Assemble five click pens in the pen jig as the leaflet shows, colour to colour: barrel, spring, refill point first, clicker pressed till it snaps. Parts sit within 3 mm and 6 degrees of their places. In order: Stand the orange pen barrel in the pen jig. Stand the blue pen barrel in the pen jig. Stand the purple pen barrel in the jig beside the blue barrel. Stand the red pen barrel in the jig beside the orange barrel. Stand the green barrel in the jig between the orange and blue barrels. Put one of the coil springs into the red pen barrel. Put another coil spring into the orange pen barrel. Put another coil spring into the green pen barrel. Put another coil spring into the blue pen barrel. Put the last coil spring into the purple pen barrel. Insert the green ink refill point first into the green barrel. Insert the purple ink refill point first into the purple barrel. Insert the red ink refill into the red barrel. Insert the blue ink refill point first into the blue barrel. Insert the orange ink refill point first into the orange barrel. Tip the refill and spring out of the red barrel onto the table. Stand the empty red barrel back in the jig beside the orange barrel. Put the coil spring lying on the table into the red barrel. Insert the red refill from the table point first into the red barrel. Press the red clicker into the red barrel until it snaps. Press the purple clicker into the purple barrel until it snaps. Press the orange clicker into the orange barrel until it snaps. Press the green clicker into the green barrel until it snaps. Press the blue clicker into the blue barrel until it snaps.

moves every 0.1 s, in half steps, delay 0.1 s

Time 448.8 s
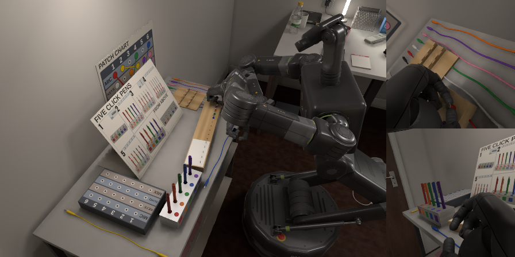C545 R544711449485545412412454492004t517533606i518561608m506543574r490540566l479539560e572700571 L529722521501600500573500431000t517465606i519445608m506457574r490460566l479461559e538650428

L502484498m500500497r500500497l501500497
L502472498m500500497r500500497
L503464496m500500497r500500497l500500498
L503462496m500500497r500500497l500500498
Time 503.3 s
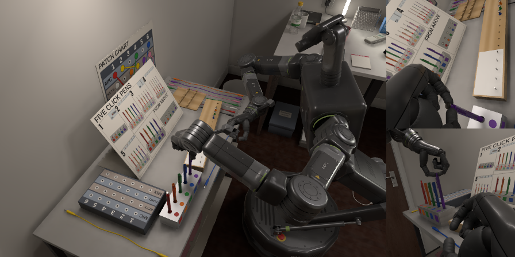C545 R544711448485545412412454492004t517533606i518561608m506543574r490540566l479539560e572700571 L497688412500600501538501407000t517465606i519445608m506456564r490458557l478459552e567655346

hold
L502498502498474500500
L502498502498438500500
L502496500498412500500e530482484
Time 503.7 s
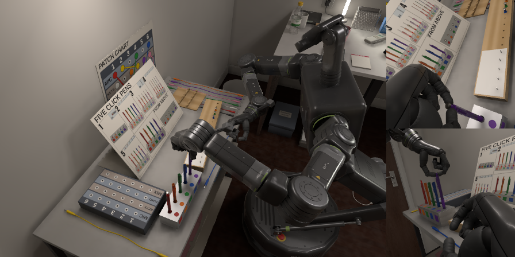C545 R544711448485545412412454492004t517533606i518561608m506543574r490540566l479539560e572700571 L497689412500600500548500412000t517465606i519445608m506456564r490458557l478459552e567655346

L502496500500404500500
L502496500500404500500
L502498500500402500500e498466512
L502498502500404502500
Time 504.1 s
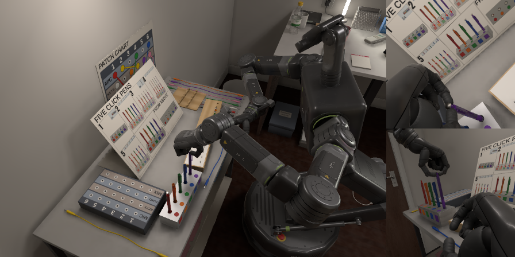C545 R544711448485545412412454492004t517533606i518561608m506543574r490540566l479539560e572700571 L497689412501600500591499458000t517465606i519445608m506456564r490458557l478459552e572651344

L502496500500402502500
L504498501500402500500
L504496501500404500500e456454559
L504504503498428500500
